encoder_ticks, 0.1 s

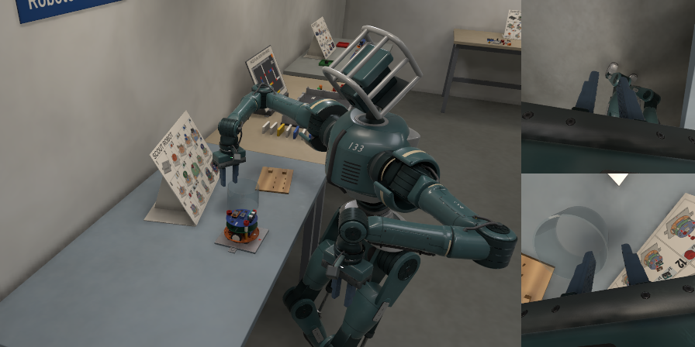R joints 101 77 -104 123 -90 86 -53, 359 -325 974, 0 0 -100, 99 15 0, 38. L joints 120 83 -114 119 -84 94 53, 357 380 1023, 0 0 -100, 30 -95 0, 27. Torso joints 415. Base. Camera 932 1062 1819, -40 -79 -48, -90 43 4
3196,2924,868,3452,1028,3029,1450,38,3409,2996,757,3400,1090,3114,2648,27,415,0,0,2048

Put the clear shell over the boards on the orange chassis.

3170,2925,856,3455,1002,3001,1454,15,3409,2996,757,3400,1090,3114,2647,27,415,0,0,2048
